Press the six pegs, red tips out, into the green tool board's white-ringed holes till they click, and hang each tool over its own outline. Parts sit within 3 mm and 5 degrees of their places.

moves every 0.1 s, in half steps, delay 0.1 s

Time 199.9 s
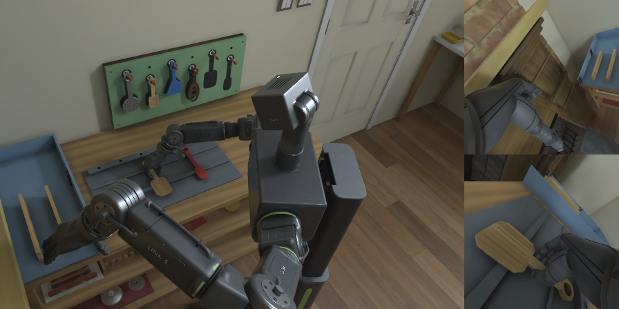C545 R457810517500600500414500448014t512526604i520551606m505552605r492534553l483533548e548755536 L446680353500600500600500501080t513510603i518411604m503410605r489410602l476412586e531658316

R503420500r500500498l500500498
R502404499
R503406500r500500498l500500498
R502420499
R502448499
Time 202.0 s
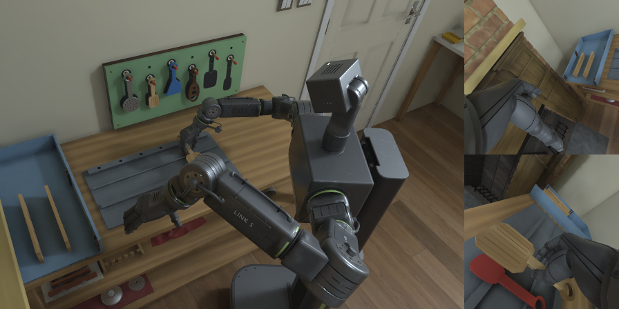C545 R492789537500600500415500448014t513525605i520551606m505551605r492536547l482535543e584747563 L482680373500600500600500501080t513510603i518411604m503410605r489410602l476412586e567658336

B485492500
hold
hold
hold
hold
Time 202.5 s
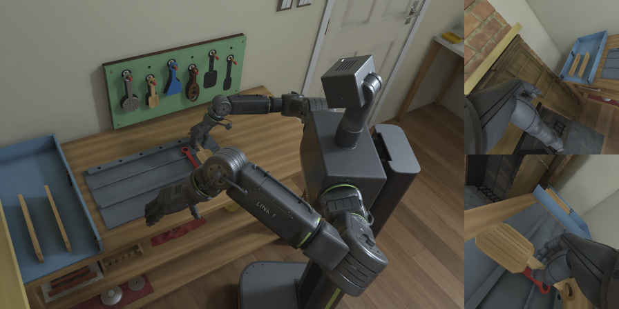C545 R500789540500600500415500448014t513525605i520551606m505551605r492536547l482535543e591747567 L489680376500600500600500502080t513510603i518411604m503410605r489410602l476412586e575658340

hold
hold
hold
hold
hold
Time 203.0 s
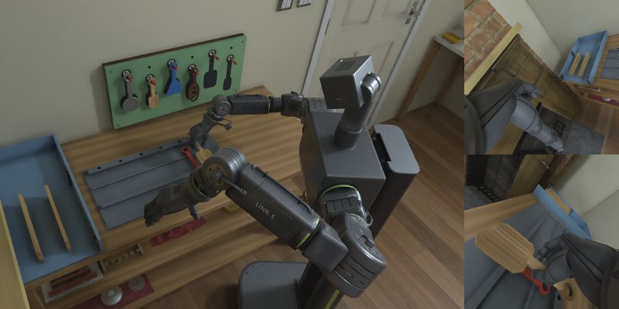C545 R500789540500600500415500448014t513525605i520551606m505551605r492536547l482535543e591747567 L490680377500600500600500501080t513510603i518411604m503410605r489410602l476412586e575658340

hold
hold
R505496504501500502500
R509490523512500506500
R515480548525500514500
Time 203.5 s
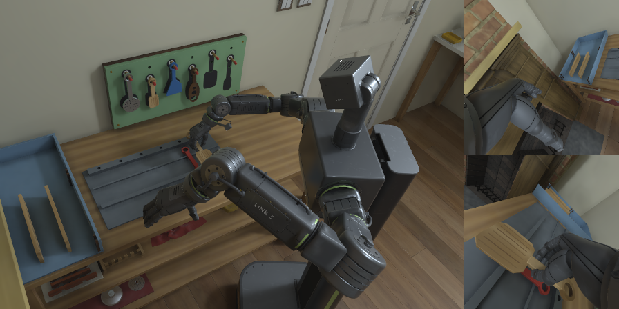C545 R500789540500600500415500448014t513525605i520551606m505551605r492536547l482535543e591746567 L489680377500600500600500501080t513510603i518411604m503410605r489410602l476412586e575658340

R525470580540500525500
R534460606553500533500e576464520
R540454624564500538500e591476506
R540450636569500542500e596494490
R542450642572500542500
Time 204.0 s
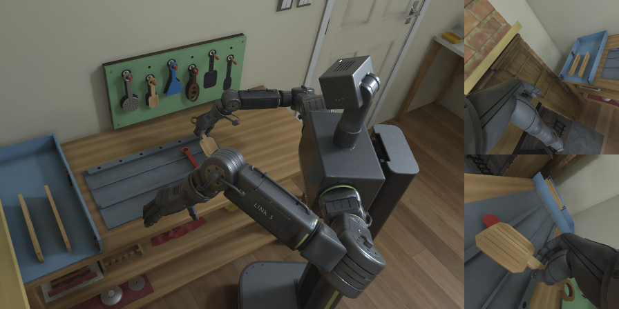C545 R504783558483595527414499448014t513525605i520551606m505551605r492536547l482535543e603741570 L489680377500600500600500501080t513510603i518411604m503410605r489410602l476412586e575658340

R543450646573502541500
R544452648575502543500
R544452651575502543500
R544454651576502544500
R544454651575502543500
